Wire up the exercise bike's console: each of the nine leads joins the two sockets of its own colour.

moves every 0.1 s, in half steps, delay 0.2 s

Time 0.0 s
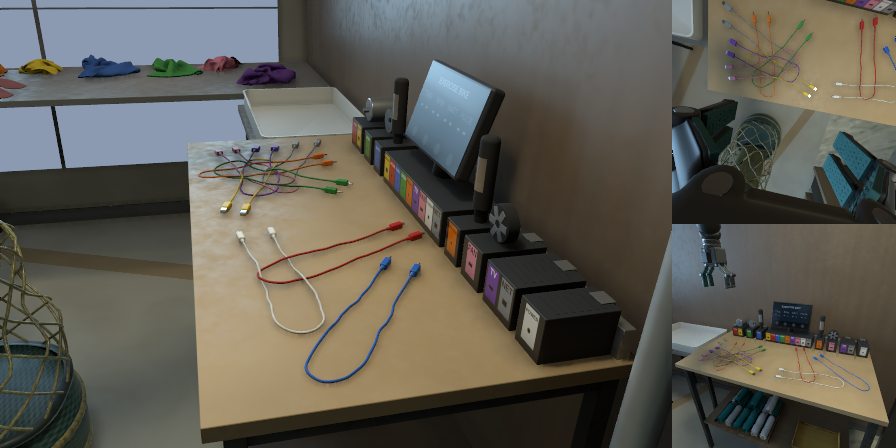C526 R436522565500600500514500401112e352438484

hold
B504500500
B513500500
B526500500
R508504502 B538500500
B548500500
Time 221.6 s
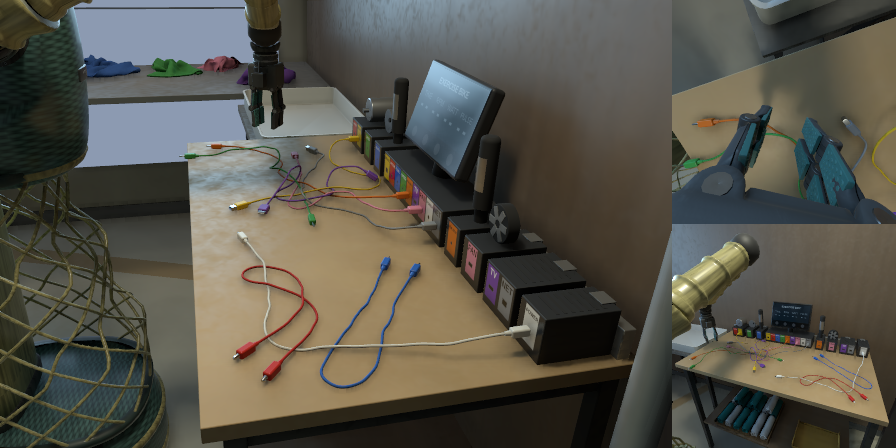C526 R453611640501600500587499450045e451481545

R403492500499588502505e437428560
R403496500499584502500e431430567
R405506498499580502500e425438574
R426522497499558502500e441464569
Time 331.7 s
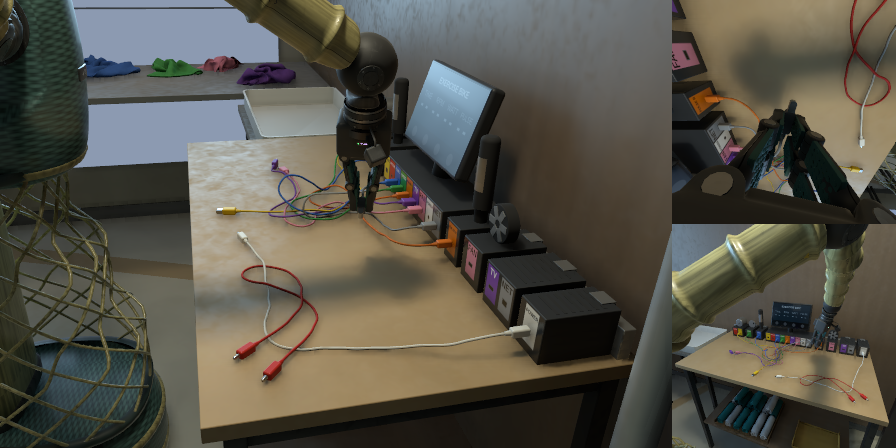C526 R513596480504594533401500512012e409483434

R501488504534500494500
R498488506534500496500
R499488504534500496500
R499488502532500496500
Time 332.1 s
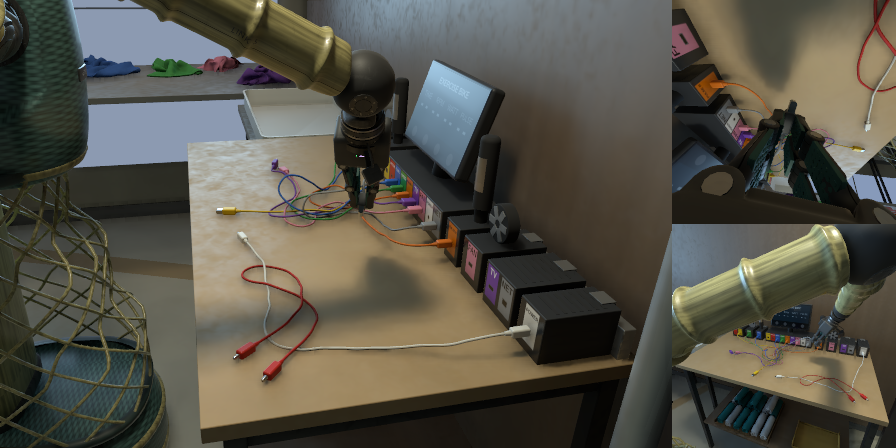C526 R513595480507583556401500512012e403498422

R499494502521500497500
R500498500
hold
hold
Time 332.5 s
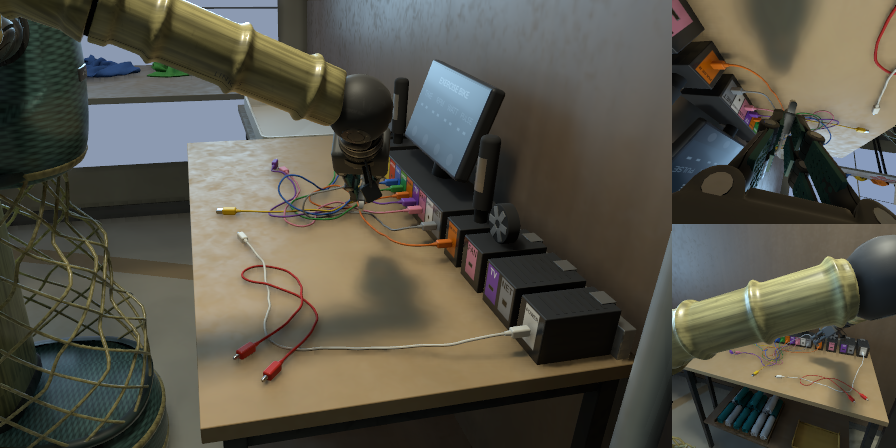C526 R513593480508571570401499512012e400506417

hold
hold
R498498506
hold
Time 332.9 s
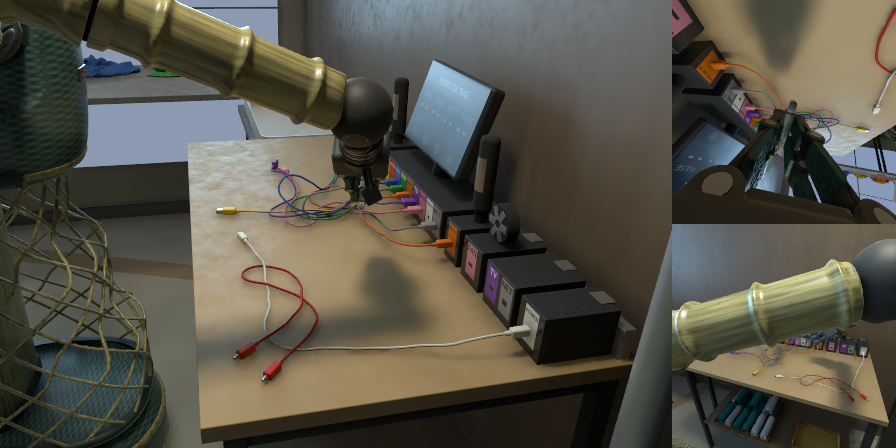C526 R513593480508571570401499512012e400506417

R498500501
R498500499501500498500
hold
hold
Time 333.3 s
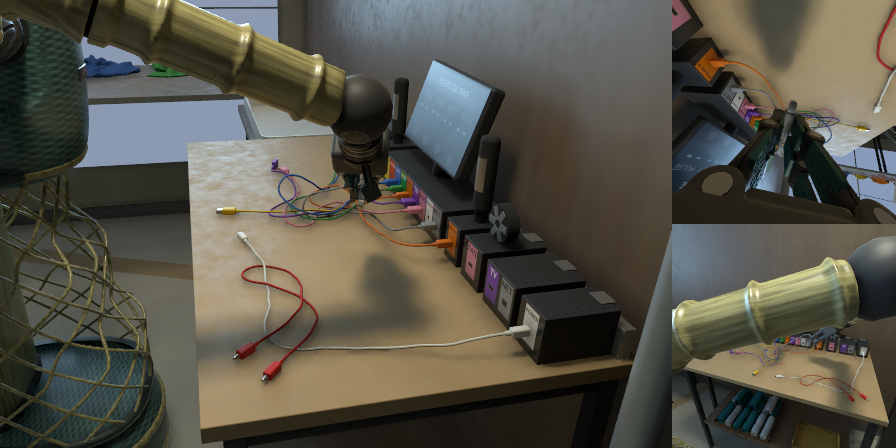C526 R513593481508571570401500512012e399506417

hold
R498494506502506501500
R498488508504512501500
R497482510504520499500e468506481
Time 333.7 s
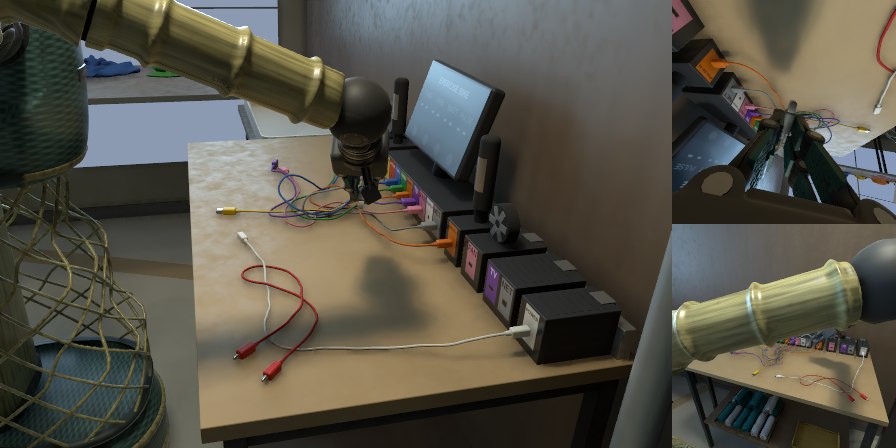C526 R513593480509570570401500513012e399506416

R497478510505528497500
R495476511505536497500
R496470514502538499500
R496470515502536499500
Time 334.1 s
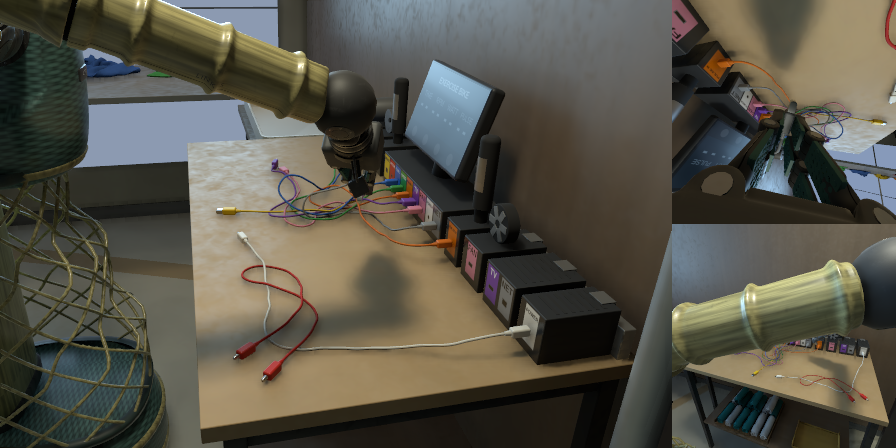C526 R512589482522568570405500530012e390506412

R496474515505532497500
R496480514505524497500
R498486508502516499500
hold
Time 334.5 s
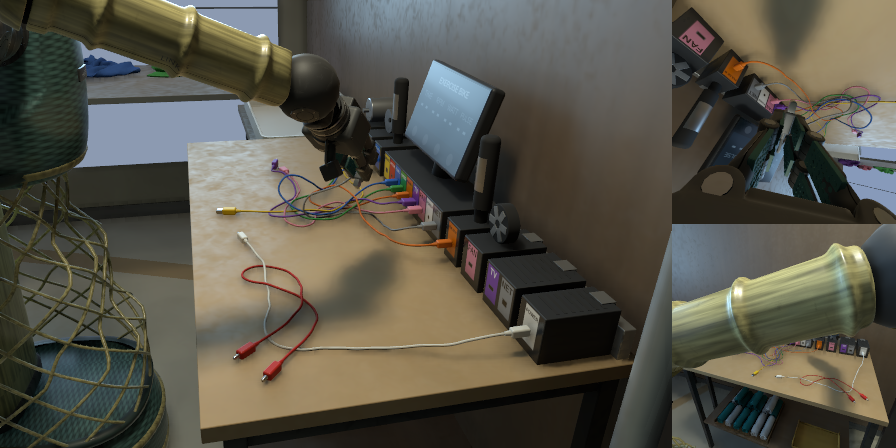C526 R512584485540565564415500553012e383500411

hold
R501502498
hold
hold
